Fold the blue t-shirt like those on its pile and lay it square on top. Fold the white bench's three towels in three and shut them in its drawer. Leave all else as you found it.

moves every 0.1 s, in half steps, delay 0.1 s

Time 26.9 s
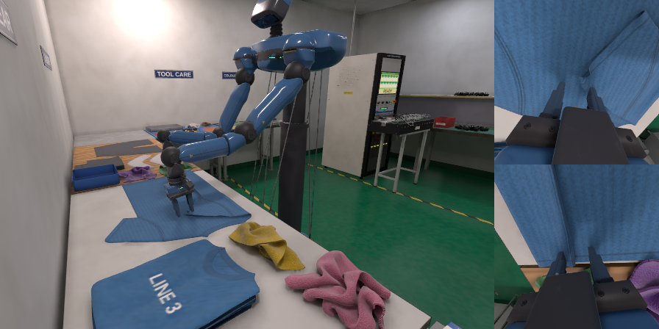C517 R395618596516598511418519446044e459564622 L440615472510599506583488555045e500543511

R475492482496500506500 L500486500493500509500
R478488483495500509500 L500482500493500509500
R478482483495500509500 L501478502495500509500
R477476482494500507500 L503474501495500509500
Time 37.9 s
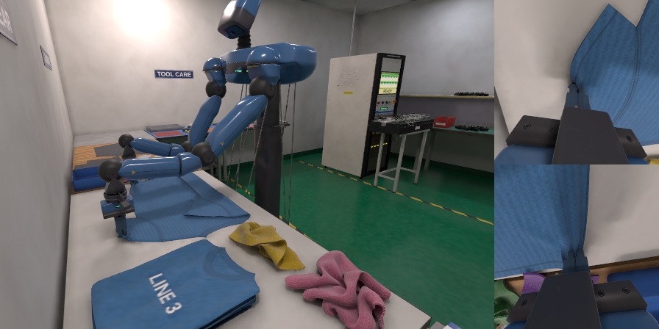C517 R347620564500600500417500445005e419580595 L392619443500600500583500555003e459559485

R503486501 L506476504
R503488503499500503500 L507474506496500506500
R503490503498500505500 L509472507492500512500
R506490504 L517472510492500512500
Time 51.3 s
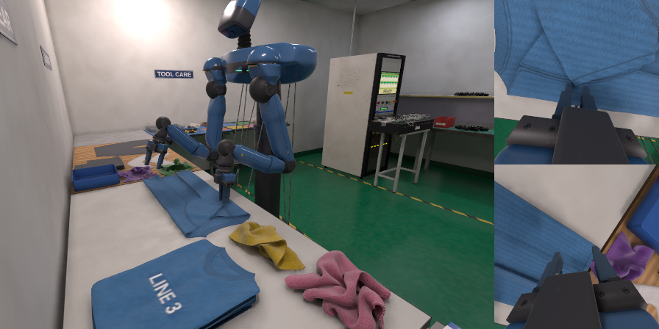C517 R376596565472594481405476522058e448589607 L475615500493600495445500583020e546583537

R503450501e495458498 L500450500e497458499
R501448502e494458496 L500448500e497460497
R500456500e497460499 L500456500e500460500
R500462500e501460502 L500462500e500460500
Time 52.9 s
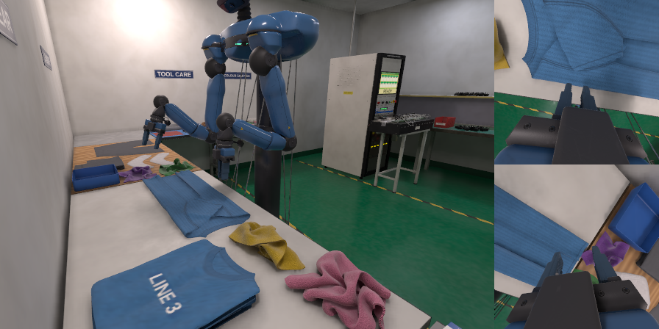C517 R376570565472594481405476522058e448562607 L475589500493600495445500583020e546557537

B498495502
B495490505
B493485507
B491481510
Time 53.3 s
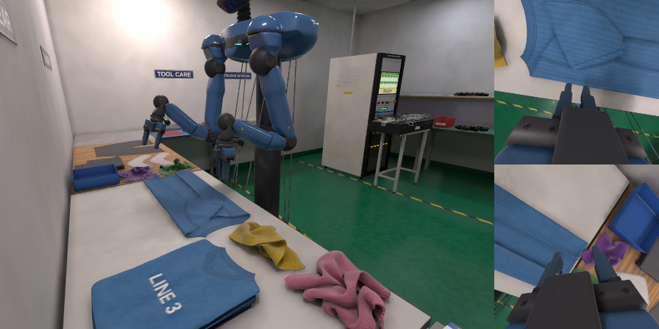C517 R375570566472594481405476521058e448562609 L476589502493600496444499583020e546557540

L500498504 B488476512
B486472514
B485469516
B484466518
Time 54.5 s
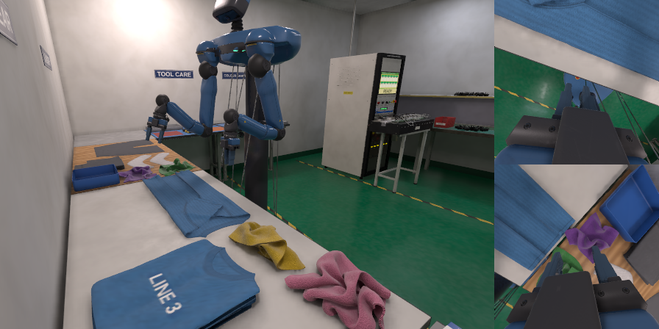C517 R368570597475594476403476504058e433562650 L478589552494600494430500572020e541557598

B479455523
B480456522
B480458521
B481461520
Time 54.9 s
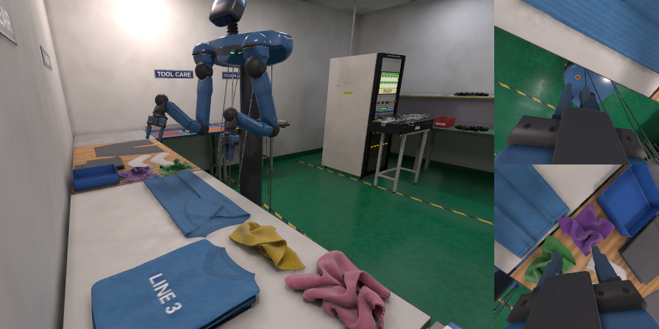C517 R363570610477594474403476497058e424562667 L476589572494600494425500567020e536557623

B482463519
B484466517
B486470516
B488474514
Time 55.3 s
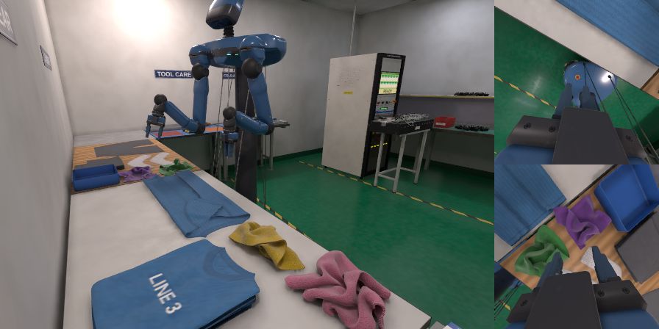C517 R359570619479594473403476492058e416562680 L474589588494600493422500562020e530557643

B489478511
B491482509
B493486507
B496491505
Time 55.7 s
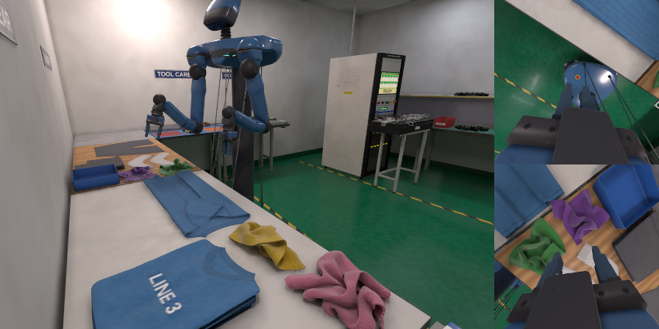C517 R356570625480594472404476489058e411562688 L472589597495600493420500560020e526557656

B498496502
hold
hold
hold
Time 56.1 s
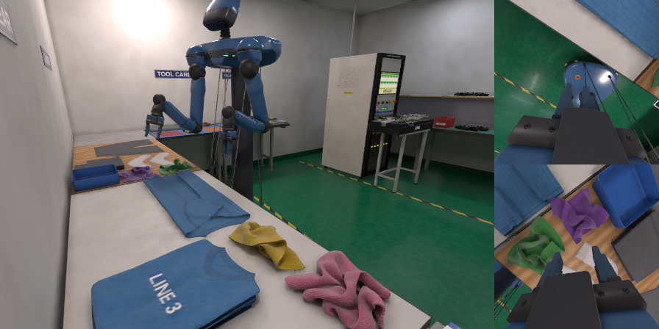C517 R356570625480594472404476488058e409562690 L471589599495600493419500559020e525557658

hold
hold
hold
hold
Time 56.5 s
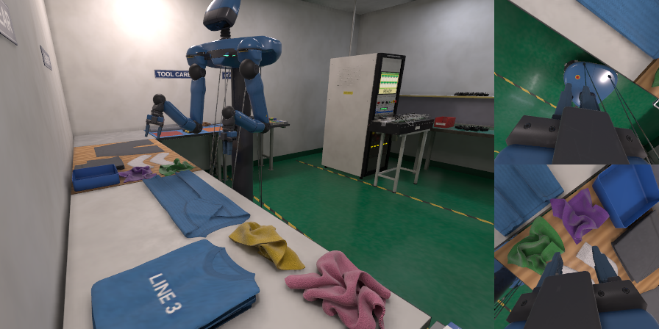C517 R356570625480594472404476488058e409562690 L472589599495600493419500559020e525557658

hold
R506514463502516495503 L455504502500506500505
R510530426502532490500 L411506505502512499511
R510538415504536490500 L399508502502512499500
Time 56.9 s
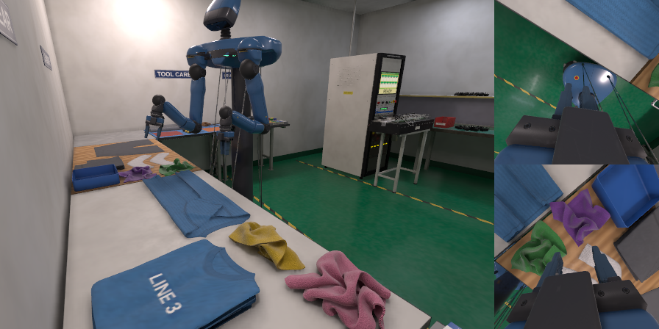C517 R357572620480595475402478496058e408562688 L465589599495600493421500562020e525558655

R509538418504536490503 L402510500502512499516
R509536424502536490500 L408512504502514499500
R510534433502536488500 L414512508502514499506
R510532437502536488500 L421512508502512499500
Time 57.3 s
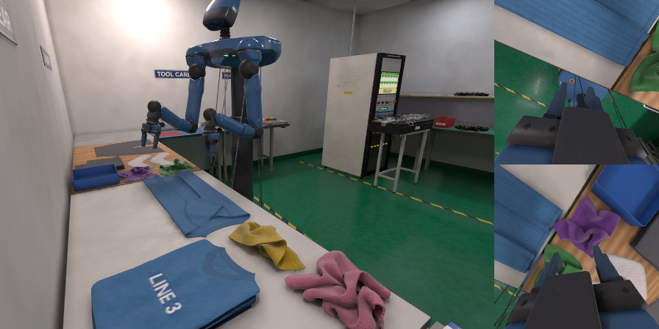C517 R358581602482597483404486523062e404559676 L444592600496600495428501569043e514562640

R511534439502536490500 L428514504502512499505
R511536443502536490503 L434516502502514499500
R509536449502536488500 L438518502502514499506
R508534453502534488500 L445518504503512501500
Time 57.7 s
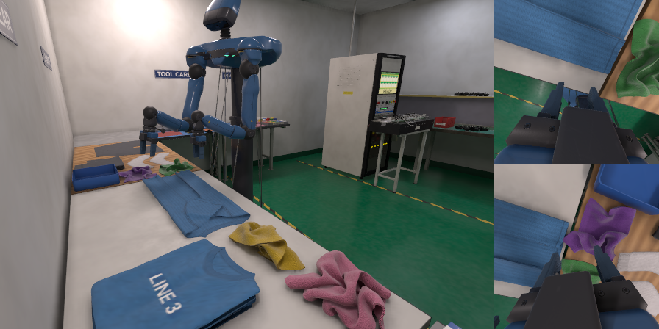C517 R361589589486599490413493549065e401555665 L428595601497600496435501576054e501563633

R508534457502534488500 L452518505503512501506
R510534463502536488500 L461520506502514499500
R511534469502534490500 L468520503500512500500
R509534475503526492500 L473520503500506500500
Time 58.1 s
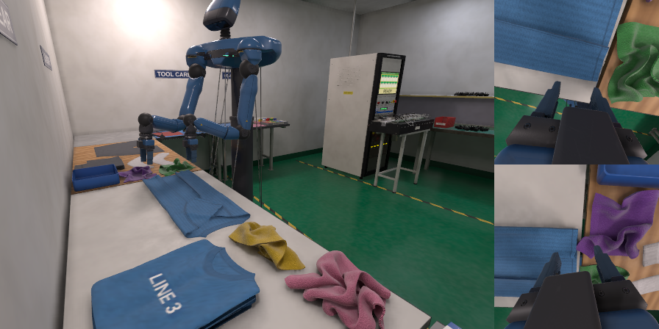C517 R362597580493600495429498571065e398550656 L418600602497600498443500582060e493562630

R508534477504516494500 L477524503501502497504
R508536477502512495500 L479526502
R507536480502512495500 L482528503502500499500
R507536486502512495500 L488530503503500497500
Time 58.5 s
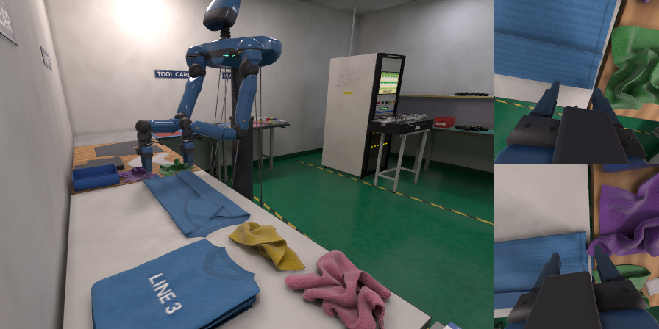C517 R364605574497600499440499580065e396546650 L413606603499600499445500583064e488562629

R506532489500510496500 L492530501
R504518494501506497500 L496518502
R502504499
hold
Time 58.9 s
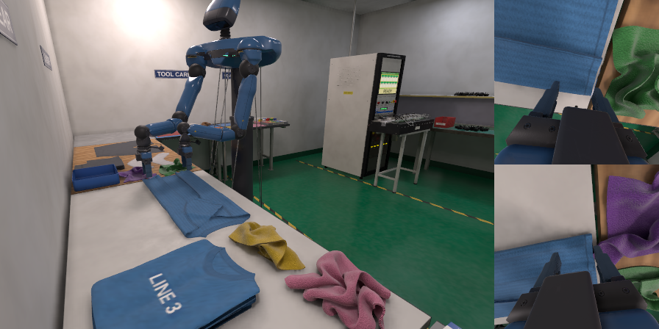C517 R365611572500600500445500583065e395543646 L411611603500600500445500583064e486561629

hold
R499510498 L502512499
R500522496 L501524497
R500526496 L501526497
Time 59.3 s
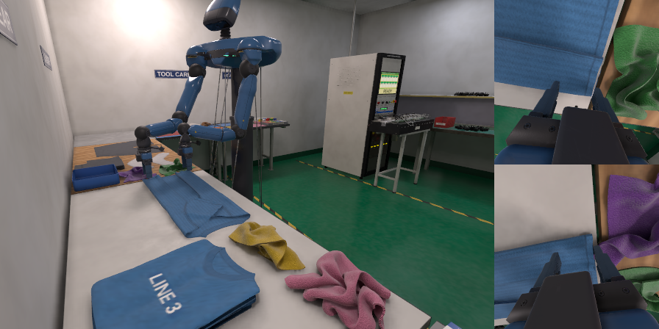C517 R365613572500600500445500583065e395543646 L411613603500600500445500583064e487561629

R500522496 L501522497
R501518497 L501518497
R500516500 L502516499
R500514500 L500514500
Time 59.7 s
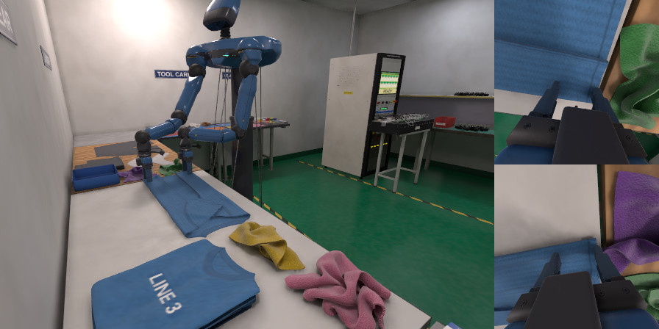C517 R365617571500600500445500583065e394541644 L412618602500600500445500583064e487561629

R500514500 L500514500
R500512500 L500512500
R500510500 L500510500
R500508500 L500508500
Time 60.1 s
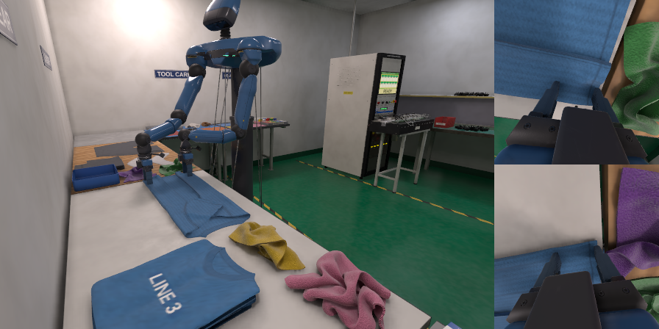C517 R365620571500600500445500583065e394541643 L412621602500600500445500583064e487561629

R500508500 L500506500
hold
hold
R501506502
L502506499
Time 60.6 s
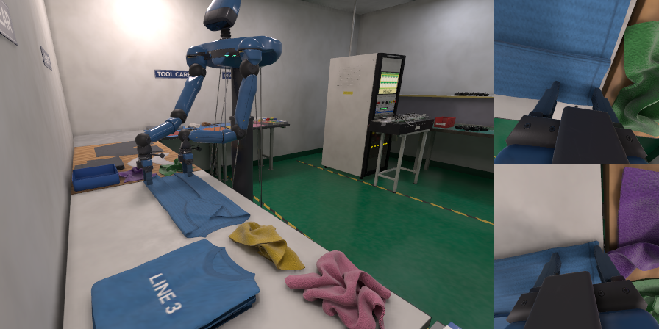C517 R365621571500600500445500583065e394540642 L412621602500600500445500583064e487561629

R501506502500500500492 L502506499500500500493
hold
hold
L500506500501500497504
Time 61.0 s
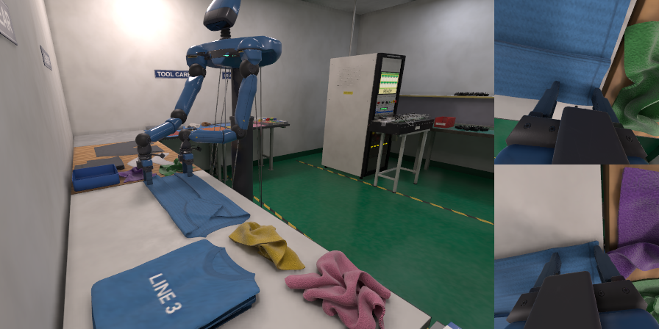C517 R365621571500600500445500583065e394540642 L412621602499600500445500583064e487561629

hold
hold
hold
hold
R501506502502500499493 L502506499500500500492
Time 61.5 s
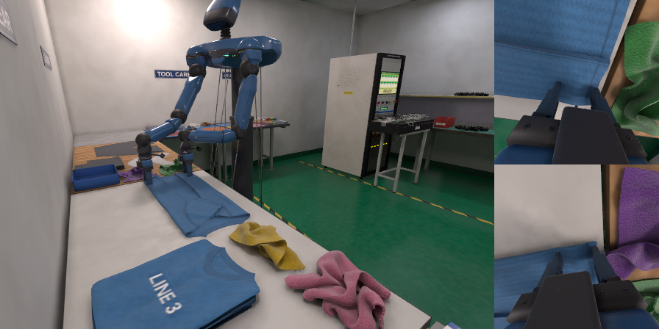C517 R365621571500600500445500583057e394540642 L412621602500600500445500583058e487561629

R502506499 L503506497
R503506497500500500493 L504506494500500500490
R505506496 L506506493499500498493
R505506496502500499493 L506506493499500498490
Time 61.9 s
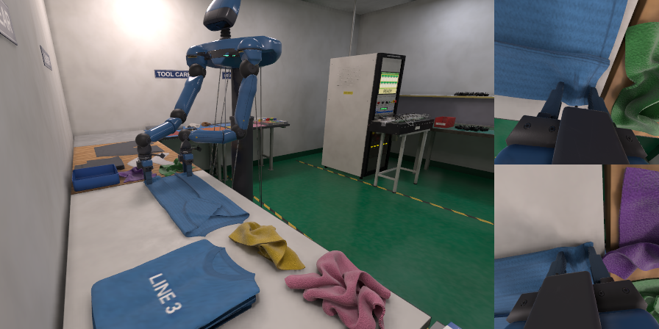C517 R365621571500600500445500583044e394540642 L412621602499600500445499583048e487561629

R505506496 L506506493
R504506494499500498493 L506506493500500500490
R506506493 L508506492500500500490
R505506496500500500493 L508506492499500498494
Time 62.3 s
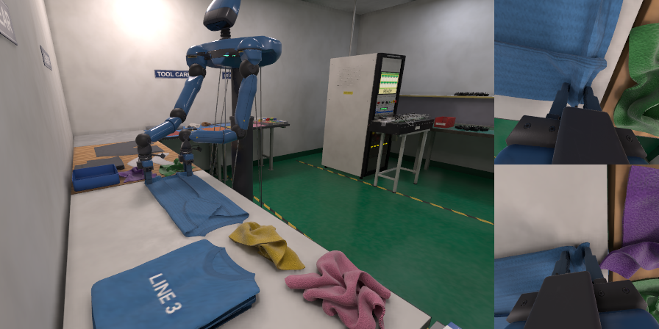C517 R366621569500600500445500583030e394538640 L413621601499600500445500583029e488561628

R505506496 L506506493
R506506493502500499492 L505508491499500498493
R506506493 L507508491
R504506494500500500492 L508506492502500499492
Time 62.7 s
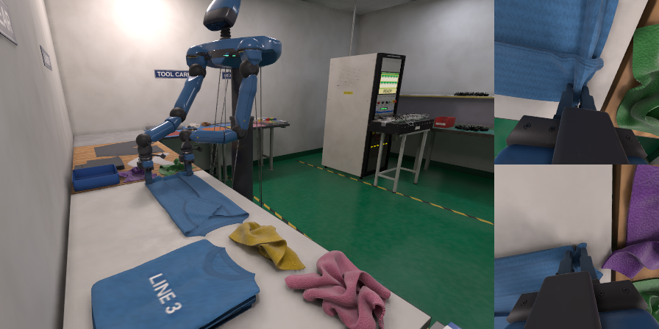C517 R367621568500600500444500583016e394537638 L414621599500600500445500583017e488562628

R506506493500500500492 L508506492502500499492
R505506496 L506508493499500498495
R505506496 L506506493499500498495
R504506494 L506506493
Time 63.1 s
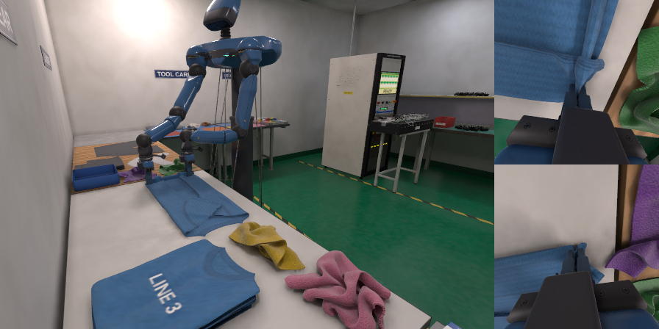C517 R368621567500600500444500583008e394535637 L415621598499600500445500583008e489562628

hold
hold
hold
R503506501
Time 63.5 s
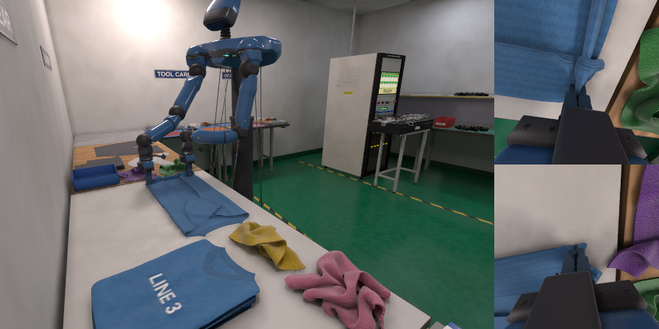C517 R369621566500600500444500583008e394534636 L415621597500600500445500583008e489562628

hold
hold
R500498500 L503500497
R500490500 L503492497
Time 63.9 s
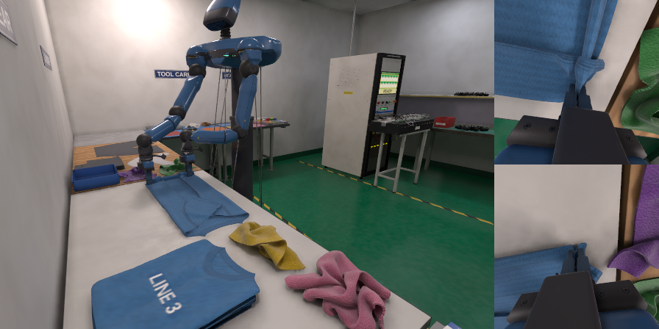C517 R369621566500600500444500583008e394535636 L415621597500600500445500583008e489562628

R501484497 L503484497
R501480497 L501478497
R504476498 L501476497
R503474497 L503474497
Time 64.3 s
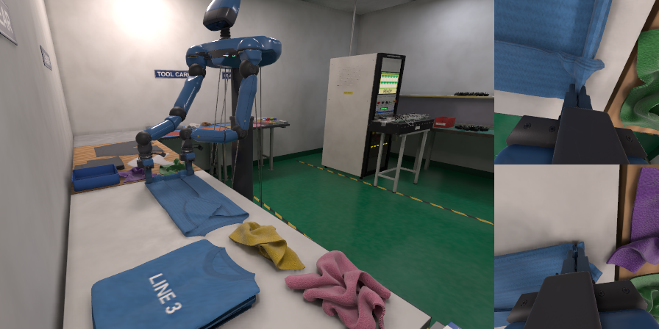C517 R369617565500600500444500583008e395536637 L416617596500600500445500583008e489562628

R504472494498500501500 L504472494499500503500
R505468491 L506470493496500506500
R507466491499500503500 L507466491496500506500
R508462488 L508462488496500506500
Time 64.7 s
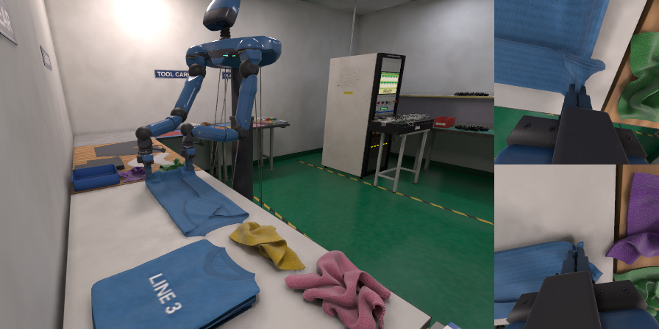C517 R370610563499600499444500583008e396537638 L417611595497600498445500583008e490562628

R510460487499500503500 L509460485496500506500
R511458485 L511460485496500506500
R513460484499500503500 L513460484496500506500
R512460482 L514460481496500506500
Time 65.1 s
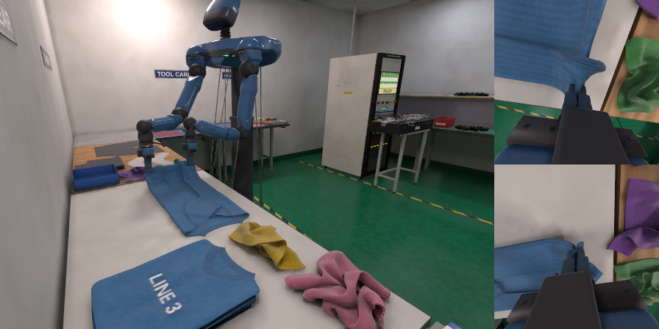C517 R372601560498600498444500583008e397537638 L419601591492600495445500583008e492562629

R514460481499500503500 L514460481495500504500
R514462481499500503500 L512462482495500504500
R514466481497500503500 L512466482496500506500
R512466482 L514468481496500506500
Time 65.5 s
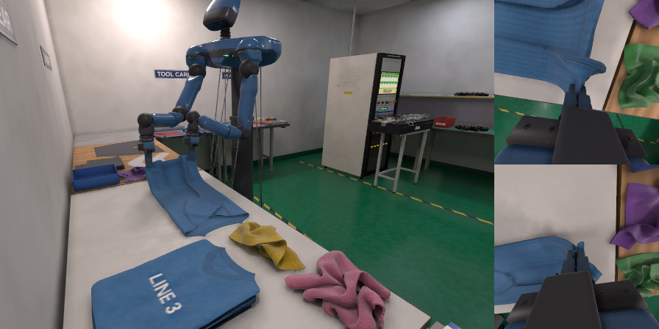C517 R375593556495600497444500583008e399535635 L422593587488599492445500583008e494562629

R513468479497500503500 L516468480496500506500
R515470479497500503500 L515470479496500506500
R517470478497500503500 L514470477494500507500
R516470476497500503500 L517470478495500509500
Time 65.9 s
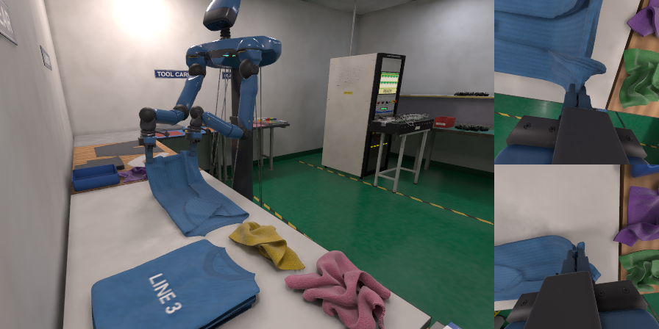C517 R378586551493600495444500583008e401533632 L425586582483598489445500583008e495562629

R518472475497500503500 L518472477497500508500
R518472475497500503500 L518474475496500506500
R519472472498500505500 L517474473494500507500
R518476475498500505500 L518476475496500506500
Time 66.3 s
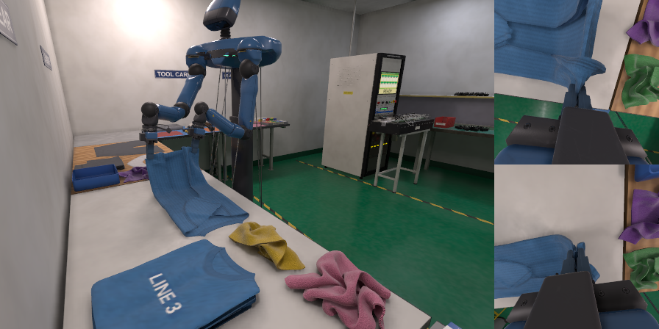C517 R382580546490599493444500583008e403529628 L429580577478596485445500583008e496563628

R511486485 L511484485497500503500
hold
R500498500
hold
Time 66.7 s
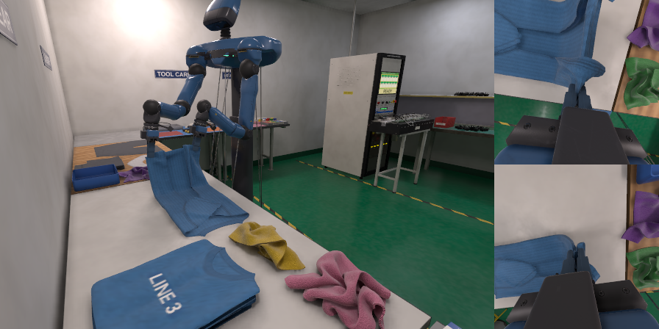C517 R384577543488599493444500583008e404526626 L430577574475596484445500583008e496563628

hold
hold
hold
hold
hold
